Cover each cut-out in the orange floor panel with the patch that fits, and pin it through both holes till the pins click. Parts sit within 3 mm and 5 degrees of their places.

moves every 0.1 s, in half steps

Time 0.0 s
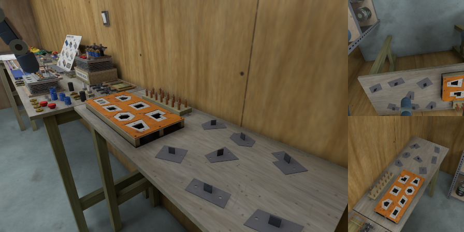C525 R440510299500600500498500600142t500418647i571541647m429541647e365409320

Rt500501500i499500500m501500500
R505506502500502500500t500512500i490494500m510494500
R515518507499506498500
R528536513499514498500t500511499i491495499m509495499
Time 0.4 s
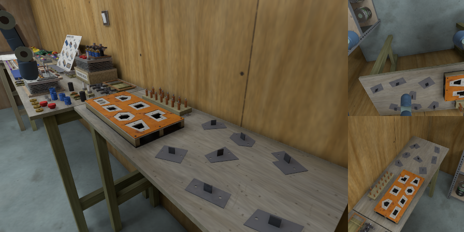C525 R442513300500600500502500600126t500429647i561535647m439535647e366410320

R543554518500524500500t500507499i491495499m509495499
R554568524500530500500t500506500i490495500m510495500
R561574526500532500500t500505500i490494500m510494500
R562578528499532498500t500506500i489494500m511494500
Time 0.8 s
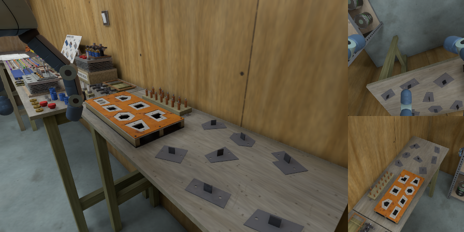C525 R452525304499600500521500598107t500436647i552530647m448530647e380416319

R562578528501534497500t500507500i490494500m510494500
R559574527501532497500t500508500i490494500m510494500
R557570526501530497500t500508500i490494500m510494500
R546556521499524498500t500508500i490494500m510494500
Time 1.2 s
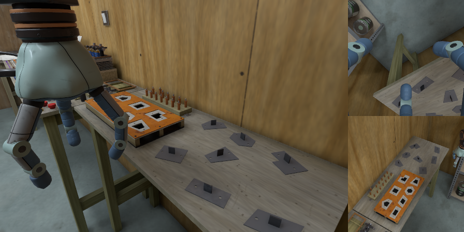C525 R466544311500600500546500589080t500446646i539523647m461523647e396427319

R531538514500514500500t500509500i490494500m510494500
R515522507502506499500t500510500i490494500m510494500
R505508502t500512500i490494500m510494500
Rt500512500i489494500m511494500
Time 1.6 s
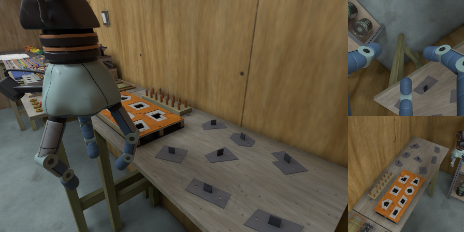C525 R470548312500600500550500587054t500459647i527516647m473516647e401432319

Rt500512500i491495500m509495500
Rt500512500i495497500m505497500
Rt500512500i497498500m503498500
Rt500504499i493496498m507496498 B504500500
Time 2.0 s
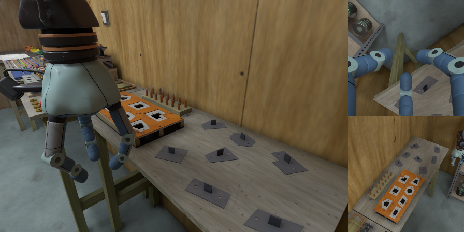C525 R470548312500600500550500587035t500472647i521512647m479512647e401432319

Rt500501500i499499500m501499500 B513499500
Rt500505498i493496497m507496497 B526498500
Rt500516494i484491491m516491491 B538497500
Rt500503501i502501501m498501501 B548496500
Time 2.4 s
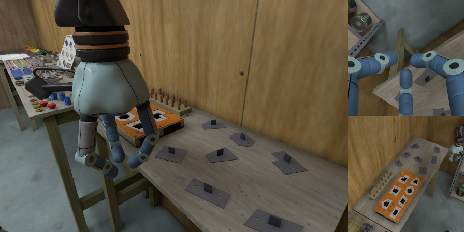C525 R482547312500600500550499587011t500482643i510506642m490506642e411432319

Rt500497502i507504503m493504503 B555496501
Rt500494504 B561496501
Rt500498501 B564496501
B565495500
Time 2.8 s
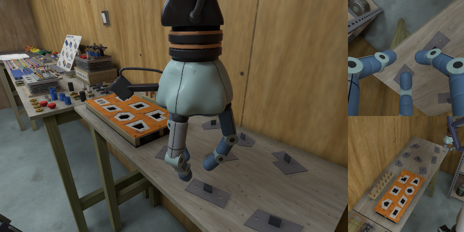C525 R509548310500600500549500587029t500477647i519511647m481511646e436432317

B563495500
B558495500
B550496501
B542497501
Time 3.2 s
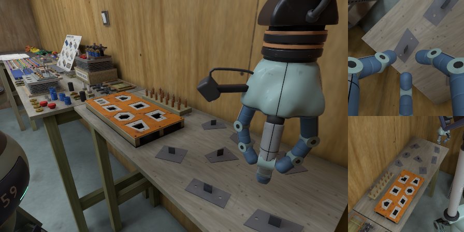C525 R534548309500600501549500587030t500477647i520511647m480511647e462432316

B532498500
B521499500
B509499500
hold
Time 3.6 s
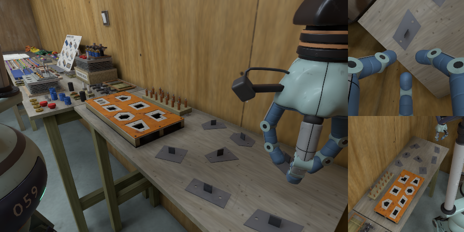C525 R542548308500600500549500587030t500477647i520511647m480511647e472432315

hold
hold
hold
hold
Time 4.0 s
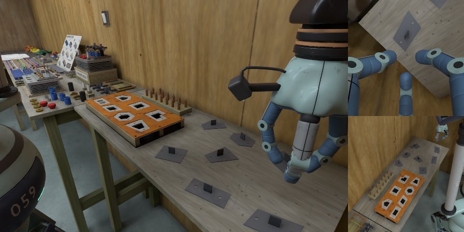C525 R541548308500600500549500587030t500477647i520511647m480511647e472432315

hold
R500512500
R503526501
R504548500
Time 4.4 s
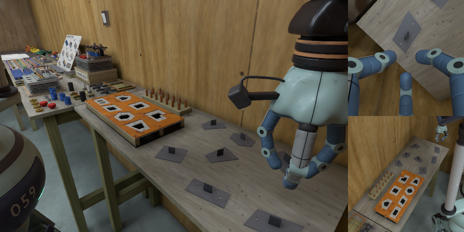C525 R541551308500600500549500587030t500477647i520511647m480511647e473433315

R504564500
R504572500
R505568502500502500500
R504552500
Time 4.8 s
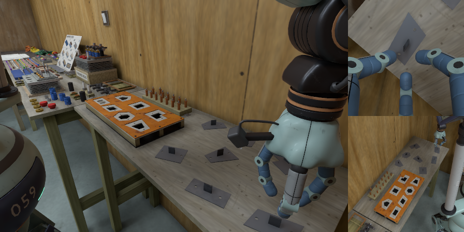C525 R542566309499600501550500587030t500477647i520511647m480511647e480441315

R502534499
R500516500
hold
R500500500
R500500500
hold
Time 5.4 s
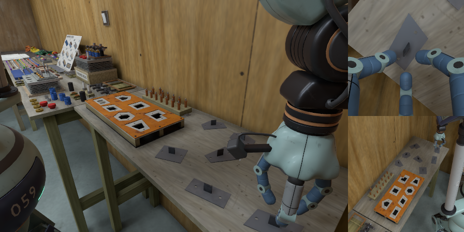C525 R542569309500600500550500587030t500477647i520511647m480511647e482444314

R496502501
R493506503t500501500i499499500m501499500
R493512503t500506498i493496497m507496497
R494516502t500505500i496498500m504498500
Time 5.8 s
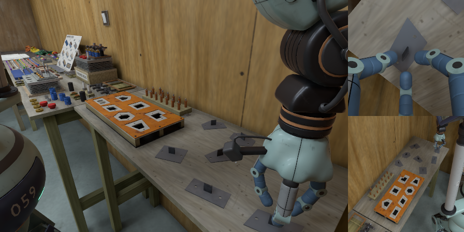C525 R541571309500600500550500587023t500480646i517510645m483510645e482444315

R496520501t500509497i489494495m511494495
R496522501t500502501i499499501m501499501
R498520501t500503501i498499501m502499501
R500514500
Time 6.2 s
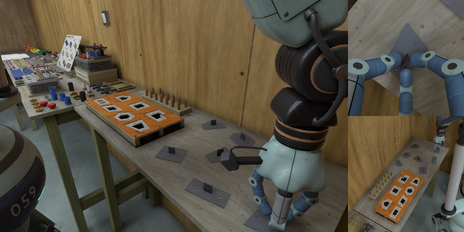C525 R540575309500600500550500587014t500485646i513507645m487507645e484446315

Rt500504500i498499501m502499501
R500502500t500505500i497498500m503498500
Rt500505500i496498500m504498500
Rt500504500i496498500m504498500
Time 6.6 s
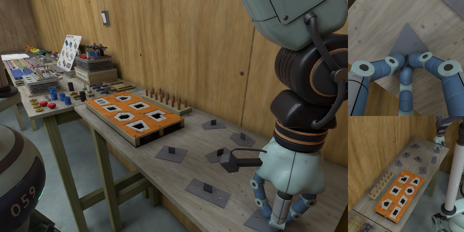C525 R541576309500600500550500587007t500490647i510506647m489506647e484447314

Rt500499500i496498500m504498500
Rt500507496i492495495m508495495
Rt500519488i478487483m522487483
Rt500530479i469481470m531481470
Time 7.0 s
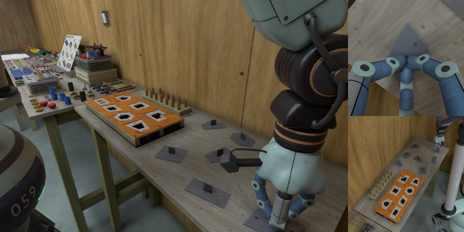C525 R541576309500600500550500587000t500492645i506505645m494505644e484447314

Rt500529478i468481468m531481468
Rt500528479i470481469m530481469
R500498500t500527480m530480470
R496486506
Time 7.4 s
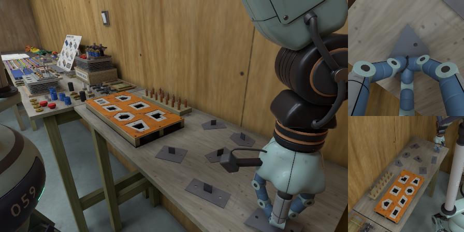C525 R540576309500600500550500587000t500493645i505505644m495505644e484447314

R489472515
R469464537
R448464560500502500500
R436468573500506500500
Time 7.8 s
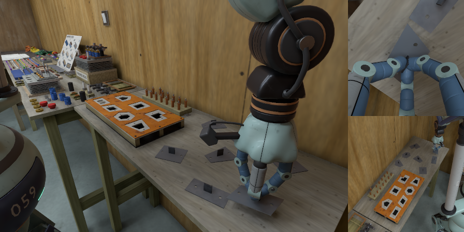C525 R532568319500600500551500586000t500493645i505505644m495505644e479439319

R432474579500506500500m530481470
R430478582501506502500
R431482584501508502500
R431484584500508500500
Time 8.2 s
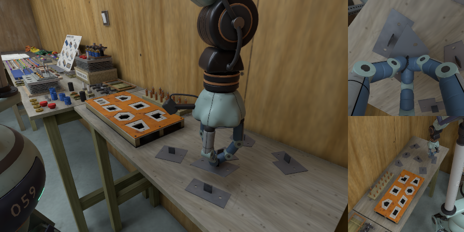C525 R517564337500600500556500583000t500493645i505505644m495505644e470430327

R430486582501508502500
R429488583501508502500
R429488584503506501500
R429490584503506501500
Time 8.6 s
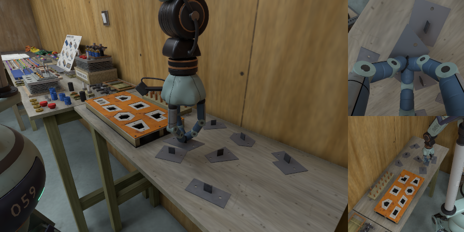C525 R504561353500600500560500580000t500493645i505505644m495505644e462424336

R430492582501508502500
R429492584501508502500
R429492584503508501500
R429494584503508501500
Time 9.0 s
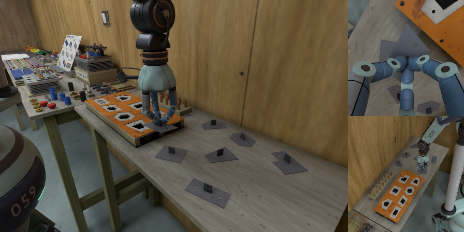C525 R489560371500600500564500577000t500493645i505505644m495505644e455421344

R429494584501506502500
R429496583501506502500
R429498583501508502500
R429498584501508502500
